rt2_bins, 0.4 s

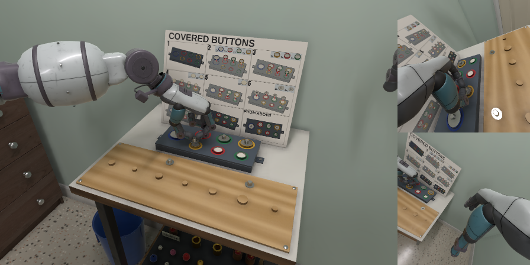R 663 -413 325, 0 0 -100, 100 0 0, 119, tips 21 -14 152, 30 130 154, 6 130 155. L 879 -34 42, 2 -7 -100, -44 90 -7, 0, tips 24 -44 133, 27 -69 136, 9 -55 79. Camera 283 -259 486, 78 28 -55, 33 -94 -1

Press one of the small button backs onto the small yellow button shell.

0 128 128 128 128 128 128 0 128 128 128 128 128 128 128 128 128 129 128 126 128 128 128 255 128 128 128 128 128 128 128 128 128
